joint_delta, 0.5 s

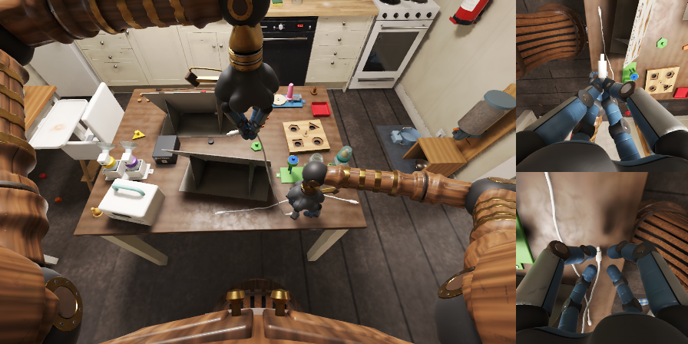R joints 57 64 -122 117 51 -77 -69, 478 -180 69, 0 0 -100, -79 62 0, 32, tips 0 -26 179, 25 0 178, 0 26 179, -26 0 179. L joints 31 98 -78 123 -76 95 138, 498 21 523, 0 0 -100, 72 69 0, 1, tips 0 11 182, 10 1 184, 0 -9 183, -9 1 183. Torso joints 589. Base. Head 0 57. Camera 107 -1 940, 54 0 -84, 0 -100 0

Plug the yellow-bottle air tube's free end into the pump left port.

R503496503496508514487499t500500500i500500500m500500500r500500500 L504503505509506500507499t500481489i472499485m500527485r527499485 B500500500 E499500
